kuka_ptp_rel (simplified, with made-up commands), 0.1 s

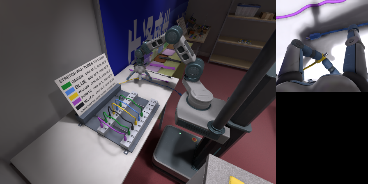R joints 55 -57 36 97 0 47 -118, 574 -126 830, 0 0 -100, -50 87 -1, 7, tips 0 -13 128, 107 0 152, 0 13 128, -113 0 147. Torso joints 558. Base. Camera 136 727 1515, 35 -66 -66, -88 -48 1

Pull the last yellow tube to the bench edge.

PTP_REL {A1 2.08, A2 -4.09, A3 -1.85, A4 2.91, A5 -0.10, A6 -0.95, A7 8.40}
GRIP(0.0)
SET_ring({ring_x 1.8, ring_y 0.0, ring_z 1.3})
SET_torso({t1 0.9})
